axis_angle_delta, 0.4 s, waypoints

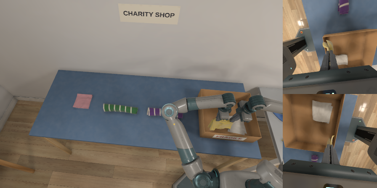R 473 -2 1112, 0 12 -99, -100 0 0, 3. L 472 94 1111, 0 -12 -99, 100 1 0, 3. Base. Camera -80 550 2245, 53 7 -85, 11 -99 -2

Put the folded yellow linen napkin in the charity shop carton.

right position: 2.8 -1.0 -2.0; rotation: 0.00 0.31 0.95 0.6; gripper: 0.6
left position: 2.9 -1.0 -2.0; gripper: 0.5
base: 0.0 0.0 0.0
